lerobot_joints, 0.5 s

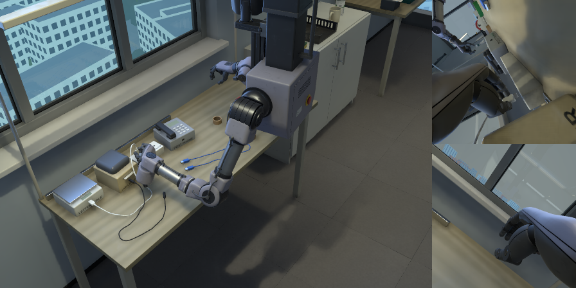R joints -2 16 135 6 -65 12, 499 -310 197, 50 -1 -87, 87 0 50, 28, tips 15 25 124, 22 68 126, 5 68 125, -11 40 66, -27 38 60. L joints 7 23 95 94 -51 -153, 593 236 74, 96 -21 -16, 21 98 0, 11, tips 15 -32 125, 21 -57 126, 5 -58 125, -12 -43 56, -28 -40 50. Torso joints 383. Base. Camera -564 1360 1339, 43 -66 -62, -86 -52 -4
{"right_j1.pos": -1.8, "right_j2.pos": 15.7, "right_j3.pos": 134.5, "right_j4.pos": 6.0, "right_j5.pos": -65.4, "right_j6.pos": 11.9, "right_grip.pos": 29, "right_thumb_x.pos": 15.2, "right_thumb_y.pos": 25.5, "right_thumb_z.pos": 124.2, "right_index_x.pos": 22.4, "right_index_y.pos": 68.5, "right_index_z.pos": 125.5, "right_middle_x.pos": 5.0, "right_middle_y.pos": 68.1, "right_middle_z.pos": 125.2, "right_ring_x.pos": -11.3, "right_ring_y.pos": 39.9, "right_ring_z.pos": 66.2, "right_little_x.pos": -27.0, "right_little_y.pos": 37.5, "right_little_z.pos": 59.8, "left_j1.pos": 7.1, "left_j2.pos": 23.0, "left_j3.pos": 94.8, "left_j4.pos": 94.0, "left_j5.pos": -51.2, "left_j6.pos": -153.3, "left_grip.pos": 11, "left_thumb_x.pos": 15.0, "left_thumb_y.pos": -31.7, "left_thumb_z.pos": 124.5, "left_index_x.pos": 21.3, "left_index_y.pos": -57.4, "left_index_z.pos": 125.6, "left_middle_x.pos": 5.0, "left_middle_y.pos": -57.6, "left_middle_z.pos": 124.9, "left_ring_x.pos": -11.8, "left_ring_y.pos": -42.7, "left_ring_z.pos": 55.9, "left_little_x.pos": -27.7, "left_little_y.pos": -40.1, "left_little_z.pos": 50.4, "t1.pos": 382.8, "forward.pos": 0.0, "left.pos": 0.0, "turn_left.pos": 0.0}

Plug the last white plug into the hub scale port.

{"right_j1.pos": -1.8, "right_j2.pos": 15.6, "right_j3.pos": 134.5, "right_j4.pos": 6.0, "right_j5.pos": -65.4, "right_j6.pos": 11.9, "right_grip.pos": 29, "right_thumb_x.pos": 15.3, "right_thumb_y.pos": 25.3, "right_thumb_z.pos": 124.2, "right_index_x.pos": 22.3, "right_index_y.pos": 68.7, "right_index_z.pos": 125.6, "right_middle_x.pos": 5.0, "right_middle_y.pos": 68.2, "right_middle_z.pos": 125.2, "right_ring_x.pos": -11.3, "right_ring_y.pos": 39.7, "right_ring_z.pos": 66.3, "right_little_x.pos": -27.1, "right_little_y.pos": 36.8, "right_little_z.pos": 59.8, "left_j1.pos": 7.2, "left_j2.pos": 22.8, "left_j3.pos": 93.8, "left_j4.pos": 94.3, "left_j5.pos": -51.2, "left_j6.pos": -153.4, "left_grip.pos": 0, "left_thumb_x.pos": 18.7, "left_thumb_y.pos": -64.8, "left_thumb_z.pos": 110.1, "left_index_x.pos": 19.4, "left_index_y.pos": -38.8, "left_index_z.pos": 117.7, "left_middle_x.pos": 5.0, "left_middle_y.pos": -43.0, "left_middle_z.pos": 117.1, "left_ring_x.pos": -11.6, "left_ring_y.pos": -42.8, "left_ring_z.pos": 55.8, "left_little_x.pos": -27.3, "left_little_y.pos": -39.3, "left_little_z.pos": 51.0, "t1.pos": 382.8, "forward.pos": 0.1, "left.pos": 0.0, "turn_left.pos": 0.0}
